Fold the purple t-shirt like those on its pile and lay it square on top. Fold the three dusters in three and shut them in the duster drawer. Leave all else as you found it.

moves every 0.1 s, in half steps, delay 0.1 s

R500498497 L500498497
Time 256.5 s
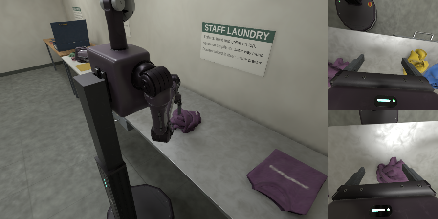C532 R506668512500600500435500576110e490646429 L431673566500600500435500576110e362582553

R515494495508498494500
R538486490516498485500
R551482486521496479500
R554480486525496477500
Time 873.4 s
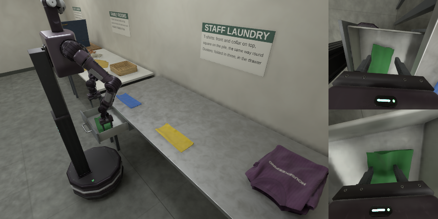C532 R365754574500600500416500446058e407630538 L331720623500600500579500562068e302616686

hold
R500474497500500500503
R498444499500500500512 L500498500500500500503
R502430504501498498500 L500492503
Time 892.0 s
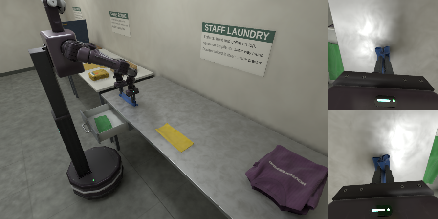C532 R419713623500600500422500437011e420608559 L382713669500600500578500563006e321605686

R484446481 L484448481
R475466473500502500500 L477468475500502500500
R466488466 L471486470500504500500
R463496463499502502500 L468494467
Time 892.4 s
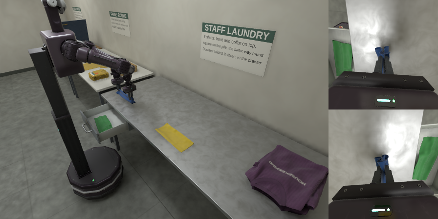C532 R414704619501600500422501438011e424604552 L378704664500600500578500562006e317602689

R462496462499504502500 L468494467500502500500
R465494462 L466494466500502500500
R465494462500502500500e505498475 L466496466500502500500e492498503
R465496462500502500500e505498478 L468496464500504500500
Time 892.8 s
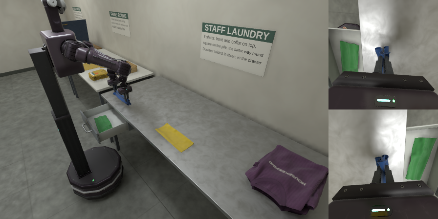C532 R406703611500600500420500440011e425605546 L371703657500600500580500561006e313602691

R463496463500502500500 L466496466
R462496462500502500500 L466496466
R462496462500504500500 L466496466500502500500
R465500462 L468500464500504500500
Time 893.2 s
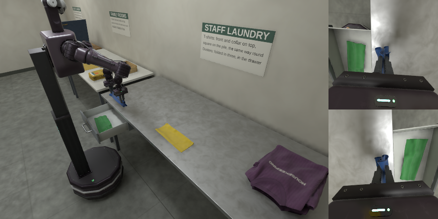C532 R398702603500600500419501441011e425606540 L364702650500600500581499559006e311603691

R463506460500502500500 L468506464
R463510460 L468510464500502500500
R463510460500502500500 L468508464500504500500
R463508460499504502500 L468508464
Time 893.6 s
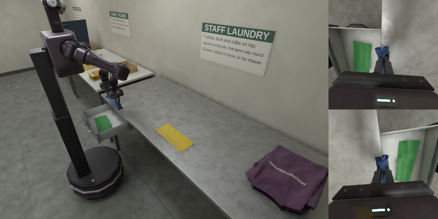C532 R390704595501600500418501442011e424607535 L357704642500600500582499557006e309605691

R463508460 L466510463500502500500
R463510460500502500500 L466510463500502500500e502508494
R463510460 L466508463500504500500
R463508460500504500500e496504483 L468508464
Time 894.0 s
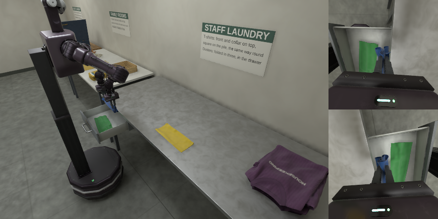C532 R382706586500600500417500444011e423609530 L350706634500600500583499556006e308608690

R462508462e496504486 L468508464500502500500
R462508462500502500500e494508482 L466508466500502500500
R465512462500502500500e493510481 L468512467500504500500
R468528467500504500500e490514484 L474528469
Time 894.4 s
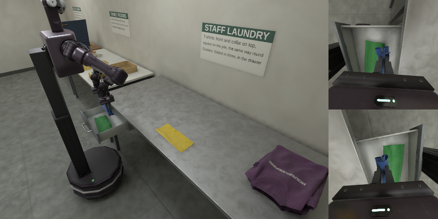C532 R374708578500600500416500446011e421611526 L343708627500600500584499554006e308611688

R472544471e488516487 L478544473500502500500
R475552473500502500500e487518491 L480552477500504500500
R477552475e488516492 L481552479500504500500
R475552473500504500500e488516495 L480552477
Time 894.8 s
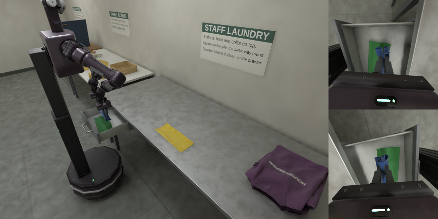C532 R368718572500600500415500448011e419615523 L338718622500600501586500552006e308616684

R477552475e487518500 L481552479500502500500
R485554484e488518508 L488554487
R494558495e488520514 L495558496
R500560500e484522518 L500560500
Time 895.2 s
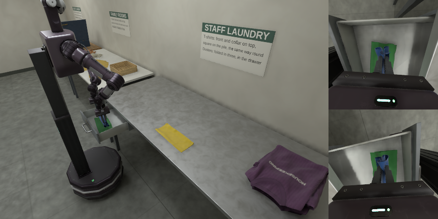C532 R364730568500600500414500449011e416619524 L335730618499600501586500551006e309621680

R500556500e484520518 L497556500
R498534499e491512511 L500534500
hold
R498500499
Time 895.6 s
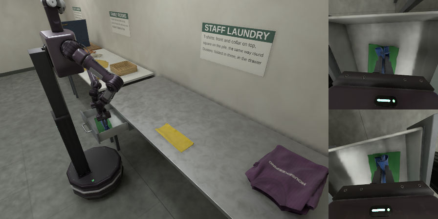C532 R364740568500600500414500449011e412623527 L335740618500600501586500551006e310625676

L497498500
hold
hold
R498498499
R498500499 L498502499
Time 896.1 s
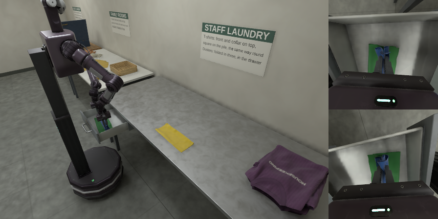C532 R364740568500600500414500449011e412623527 L335740618500600501586500551006e310625676

R498506499 L498506499
R498510499 L498508499
R498510499 L498510499
R500510500 L500510500
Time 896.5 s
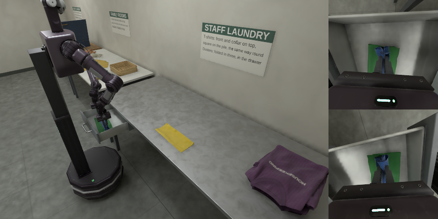C532 R364741568500600500414500449011e412624528 L335741618500600501586500551006e310625675

R499510502 L499510502
R497508500 L497510500
R497508500501502498500 L498510499498502499500
R498510499 L500510500
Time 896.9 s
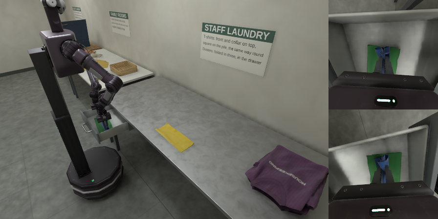C532 R364744568500600500414500449011e411625528 L335744618500600500586500551006e310626674

R498510499 L500510500
R498510499 L498510499
R500510500 L498510499
R499510502 L498510499
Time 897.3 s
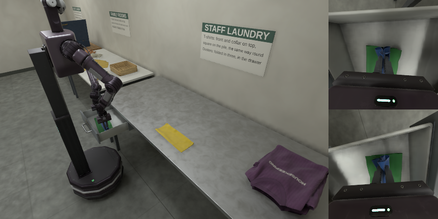C532 R364746568501600500413501450011e410626529 L335746618500600500587500550006e311627673

R499510502 L497510500
R499510502 L497510500
R500508500 L500510500
R498506499 L500508500
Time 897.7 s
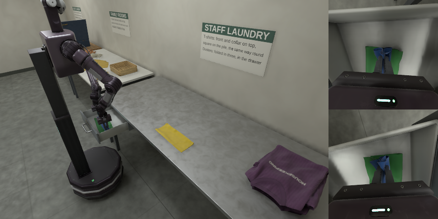C532 R364748569501600500413501450011e409627530 L335749618500600500587500550006e311628672

R498504499
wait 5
L497500500
hold
hold
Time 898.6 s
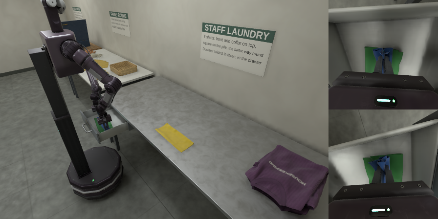C532 R364749568501600500413501450011e409628530 L335749618500600500587500550006e311628671

R502500501 L498500499500498500500
R505500504500498500500
R506500505502496501500 L499500502500496500500
R505500504500496500500
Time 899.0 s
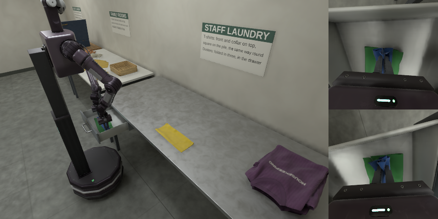C532 R365749569500600500414500449011e409627530 L335749618500600500586500551006e311628671

R505500504500496500500 L498500499500498500500
R505498504500496500500 L498498499500496500500
R505498504 L498498499
R505498504500498500500 L498500499500496500500
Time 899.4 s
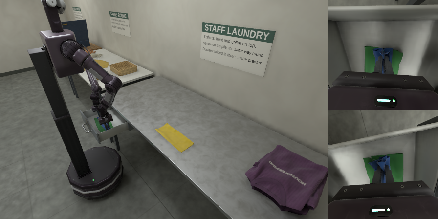C532 R366749570500600500415500447011e409627531 L335749618500600500584500554006e310629671

R506500505500496500500
R505500504500496500500 L497500500501498498500
L499498502501498498500
R500498500
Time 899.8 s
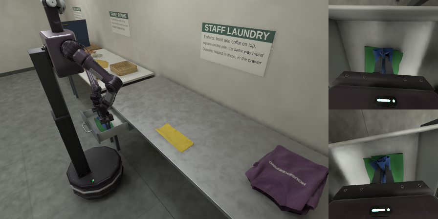C532 R368749571500600500417500445011e410627532 L335750618500600500583500555006e310629671

hold
L498500499
hold
R502500501 L502500501
R505500504 L505500504
R508500507501498498500e504496511 L506498505501498498500
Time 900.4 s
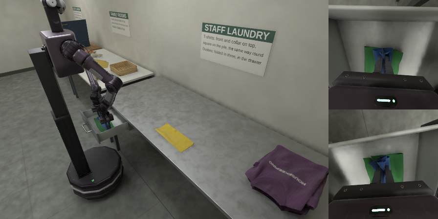C532 R368749571500600500417500445011e410627532 L335750619500600500583500555006e310629671

R509500508503498497500 L506498505503498497500
R509500508503498497500 L506500505503498497500
R508500507 L506500505
R508500507501498498500 L505500504501498498500
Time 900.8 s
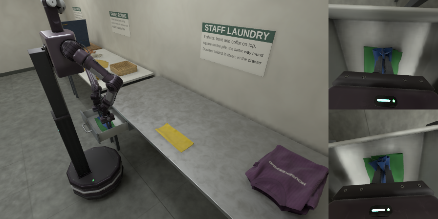C532 R370749573501600502417502444011e410626533 L337750620502600502582498557006e310629672

R508498507501498496500 L506500505503498497500
R508498507 L506500505
R508500507503500497500 L506498505501500496500
R509500508 L506498505
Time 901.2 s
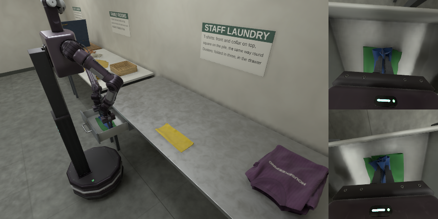C532 R372749574503600502418504443011e411626534 L338750621503600503582496557006e310629672

R509500508501498498500 L506500505503498497500
R509500508503498497500 L506500505
R509500505503498497500 L505500504501498498500
R509498505 L506500505503498497500e509496502
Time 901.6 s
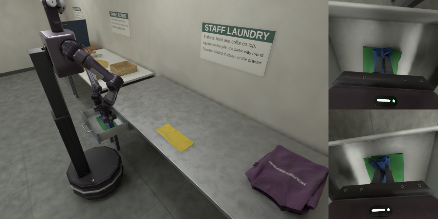C532 R374749576505600504419506442011e411625534 L340750622505600504581493558006e310628672

R509498508500498497500 L506500505
R509500508501498496500 L506498505501500498500
R508500507 L505498507503498497500
R508500507503500497500 L505500507
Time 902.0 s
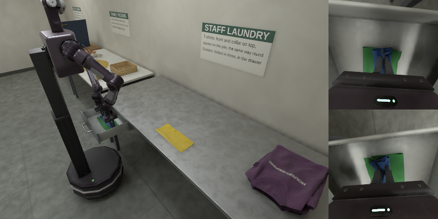C532 R376749578507600505420508441011e411625535 L342750623507600505581492559006e311628672

R508500507503498497500 L506500505
R508500507 L509500505501498496500
R508498507501498498500 L508500507
R508498507 L503498505
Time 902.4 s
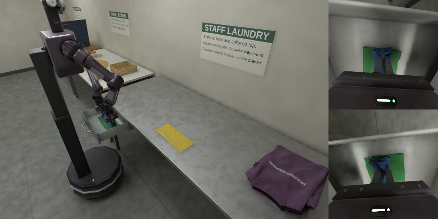C532 R378750579509599506421510440011e412625536 L344750625509599506579489560006e311628672

R508500507503500497500 L505498507503500497500
R509500508503498497500 L506500505503498497500
R508500507501498496500 L506500505503498497500
R508500507 L506500505
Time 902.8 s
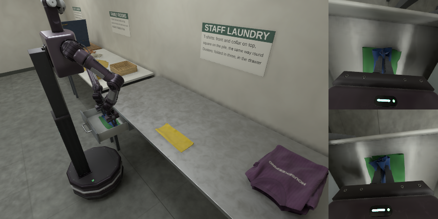C532 R380749581510599507421513440011e412625536 L345750626511599507579487560006e311627673

R508498507501500498500 L506500505501498498500
R509498508503498497500 L506498505503498497500
R506500505 L503498503
hold
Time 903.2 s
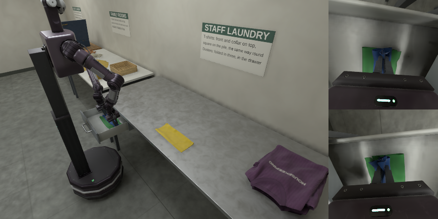C532 R382749583512599509422515439011e412625537 L347750627512599509578485561006e311627672

hold
hold
R498486499499500502500e509490502 L498486499499500502500
R497474497497500503500e514484499 L494474498497500503500
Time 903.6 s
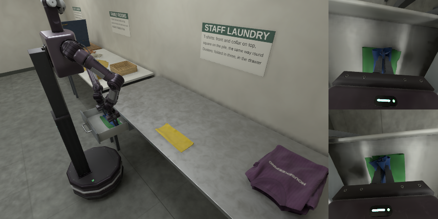C532 R383748583512599508422515439011e413624537 L347748627512599509578485561006e311627673

R495468496496500505506 L494470498496500505500
R493468496496500505500 L495470496496500505500
R495470496496500505500 L494468498496500505500
R494472495498500506500 L491470495496500505500
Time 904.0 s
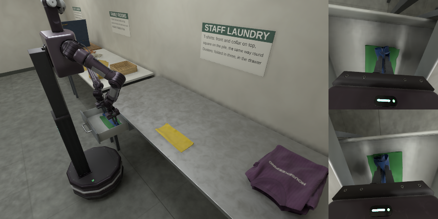C532 R382742582509599506422511438010e415621535 L346743627509599506578489561006e310625676

R482480487498500506500 L481480489495500506500
R470488480495500506500 L472488481495500506500
R464494477495500506500 L466492476495500506500e497500500
R464494477495500506500 L463494476496500507500
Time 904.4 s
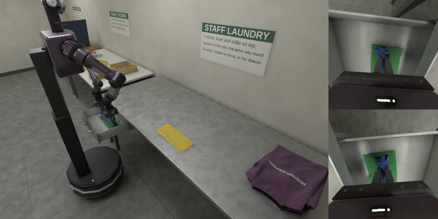C532 R378739580504600504422506438010e416620533 L341739624505600503579495562006e308624678

R464494474495500506500 L466494478498500506500
R466494476495500506500e498504499 L464496477496500505500
R464502474495500506500e496506502 L466502476
R463510476495500506500e490510502 L464508474499500502500
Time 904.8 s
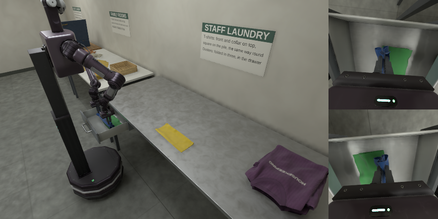C532 R369738574499600499422499438010e415621532 L333738619500600500579500562006e305625678

R463512473493500508500e489512501 L463512473
R463512473493500508500e490512499 L464514474
R463512473496500507500e489514498 L464514474
R464512474496500507500e489512498 L467512477
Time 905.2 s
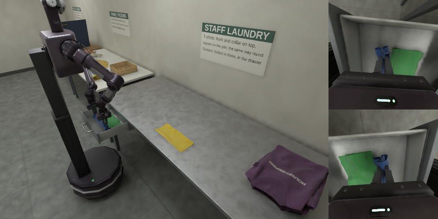C532 R362741569494600496422493438010e413623532 L326741614500600500579500562006e304627676

R477508483 L479506485
hold
hold
hold
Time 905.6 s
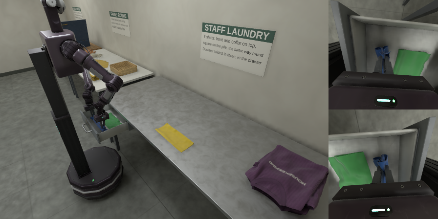C532 R358742566491599494422490438010e411625531 L322742611500600500579500562006e303628675

hold
hold
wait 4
R497500497496500505500 L497500500501500498500
R494502495490500512500 L497502500504500495500
